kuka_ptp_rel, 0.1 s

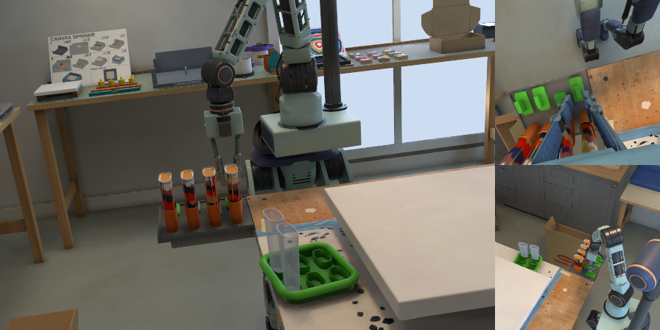R joints 15 17 -36 129 16 38 -60, 269 -266 80, 0 0 -100, 5 100 0, 26. Torso joints 247. Base. Camera 1758 -414 632, -94 13 -33, 17 98 -10

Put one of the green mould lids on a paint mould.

PTP_REL {A1 0.06, A2 0.09, A3 0.08, A4 0.21, A5 0.16, A6 -0.30, A7 -0.15}
